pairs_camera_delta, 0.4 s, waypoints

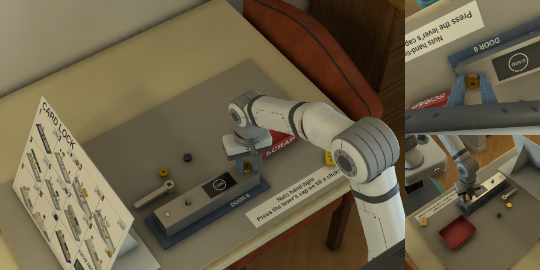R 111 79 1696, 4 62 78, -96 23 -14, 24. Camera 2261, -3 -61 -79

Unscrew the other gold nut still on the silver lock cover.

position x=+0 y=-1 z=+0 rotation rx=+1.0 ry=+16.8 rz=+21.1 grip=+15
